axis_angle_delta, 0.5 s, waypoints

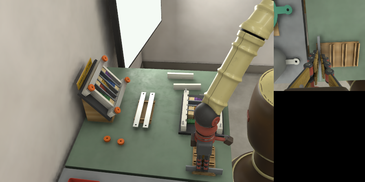R 414 390 50, 0 0 -100, 0 -100 0, 6. Base. Camera 451 1081 1022, 20 -73 -65, -98 -19 -8

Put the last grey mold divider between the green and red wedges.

position: -0.1 0.0 0.0; rotation: 0.48 -0.87 0.00 0.4; gripper: 0.1
